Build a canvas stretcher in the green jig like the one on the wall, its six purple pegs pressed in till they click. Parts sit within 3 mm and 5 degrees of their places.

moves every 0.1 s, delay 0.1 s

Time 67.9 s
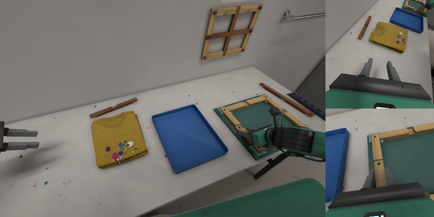C546 R591639345476572565594499535039e660553250 L393609318561568542556500417043e339561205

hold
hold
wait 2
R497485500
R492471501500499500495
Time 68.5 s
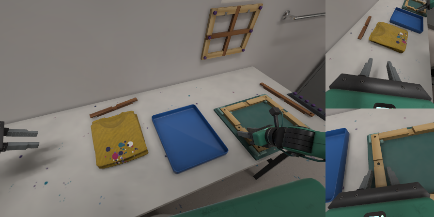C546 R591638345476572565594499535043e660553249 L393609318561568541556500417043e339561205

R477470505500495500500
R462477510500490500500
R452487514500485500500
R448496515500482500500
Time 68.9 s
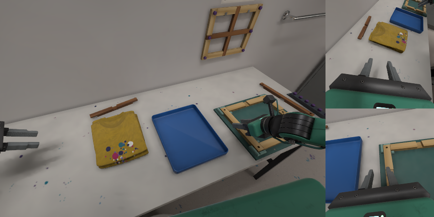C546 R579627349470572562589499545038e659553253 L393609318561568542556500417043e339561206

R447499514500481500500
R447499513500481501500
R447499512500481501500
R447499512500481500500
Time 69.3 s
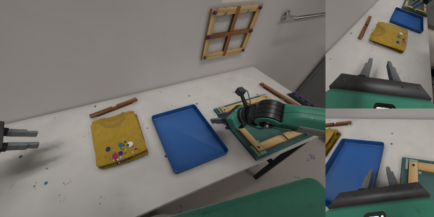C546 R556626355453572551573500568038e656560274 L393609318561568541556500417043e339561205

R448499513500481500500
R448499513500481500500e474513550
R448498513500481500500e470509550
R449498512501482500500e467509547
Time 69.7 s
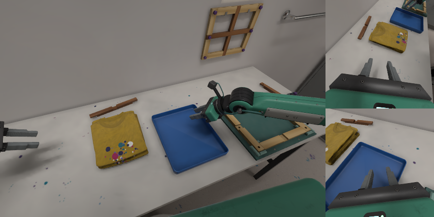C546 R532626361440572535550500586038e647567296 L393609318561568541556500417043e339561205

R449499512500482501500e464509545
R449499512500481501500e461508543
R449498512500481500500
R450499512500481500500
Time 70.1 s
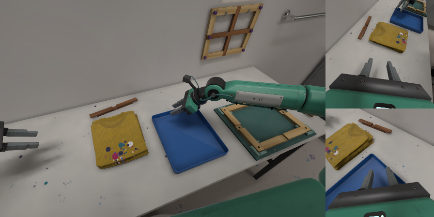C546 R510626367433572517524500597038e631571316 L394609318561568542556500417043e339561205

R450499512501481500500
R450499512501481500500
R450499512500481500500
R451499512500482501500
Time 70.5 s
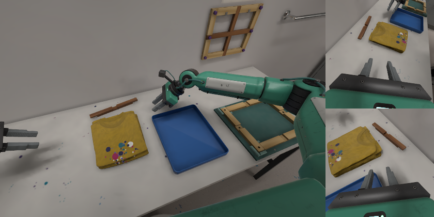C546 R487626373431572497495500600038e610576331 L394609318561568541556500417043e339560205

R451499512500482501500
R452499513501482500500
R451498514501482500500
R452499513501483500500
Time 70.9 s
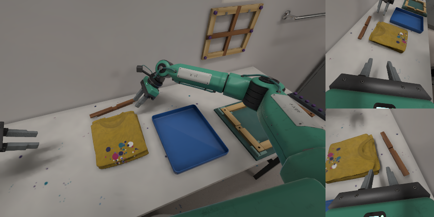C546 R465626379435572477467500594038e584581341 L394609318561568541556500417043e339560204

R455502512500486500500
R462506511500490500500
R475511508
R488514504501499500500
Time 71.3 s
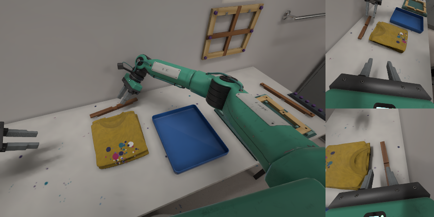C546 R446628384441572464449501586038e553581344 L394609318561568541556500417043e340560204

R497512502
R500507501
R501503500
hold
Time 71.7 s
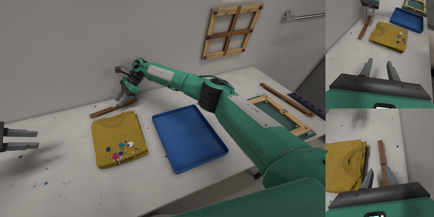C546 R444633386441572465449500586038e546583342 L394609318561568542556500417043e339560204

hold
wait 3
R503498499
hold
hold
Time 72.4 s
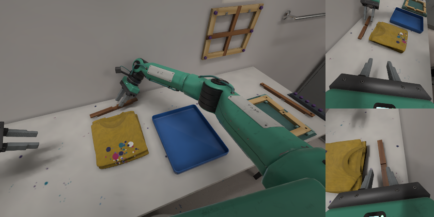C546 R445633386441572465449500586038e546583342 L394609318561568542556500417043e339560204

hold
R500505503500501501508
R499511506
R499514505
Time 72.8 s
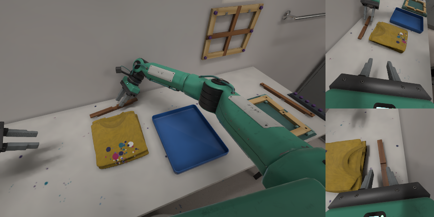C546 R445634386440572465450500587045e546583342 L394609318561568542556500417043e339560204

R500513503
R501510500
R502507500
hold
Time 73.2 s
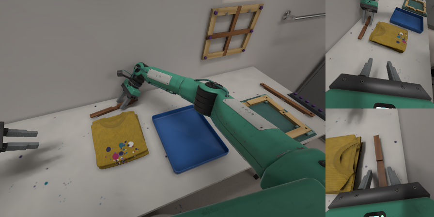C546 R444640388440572465450500587046e542586341 L394609318561568542556500417043e340560204

R501500499
hold
R501499498500500500460
R501499499500500500460
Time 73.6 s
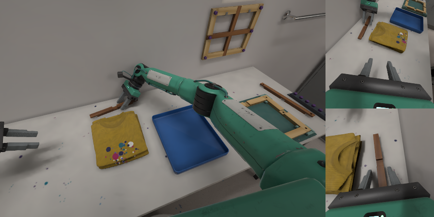C546 R444641388440572465450500587046e541586341 L394609318561568542556500417043e339560204

R501499499500500500464
hold
hold
hold
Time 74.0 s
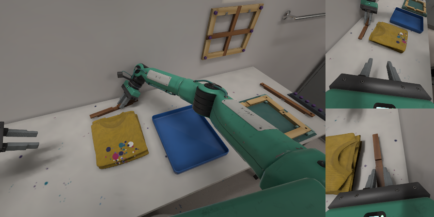C546 R444641388440572465450500587021e541586341 L394609318561568542556500417043e339560204

R502485499
R502470499500501500500
R505457499501504500500
R512454498500507500500
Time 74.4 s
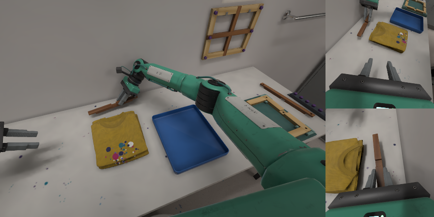C546 R444633388440572466451500587021e543584342 L394609318561568541556500417043e340560204

R527463496500510500500e548483508
R542477493500512501500e564489504
R551489490499514501500
R554496490499514500500
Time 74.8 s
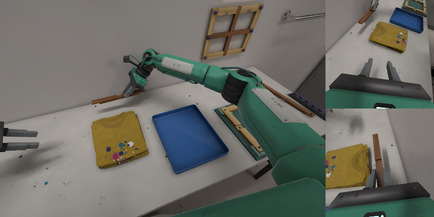C546 R457619386435572477467499594021e565576345 L394609318561568542556500417043e339560204

R554499490500514500500
R553500490500514500500
R553500490500514500500
R554500491500515500500
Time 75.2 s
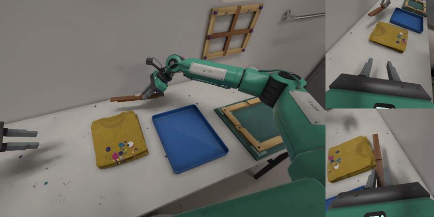C546 R480619382431572492488499599021e595575339 L394609318561568542556500417043e339560204

R554500491499515500500
R554500491499514500500e549490471
R554500491500514500500
R554500491500514500500
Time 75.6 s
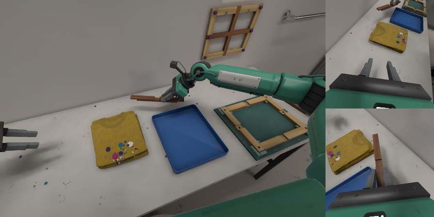C546 R504619378431572508511500599021e618571327 L394609318561568542556500417043e339560204

R554500490500514500500
R554500491500515500500
R554500491500515500500
R554500490500514500500
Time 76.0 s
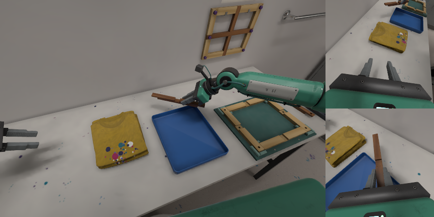C546 R527619374434572523533500594021e637568310 L394609318561568542556500417043e339560205

R554500490500514500500
R555499491500515500500
R554499491500515500500
R554500490500514500500
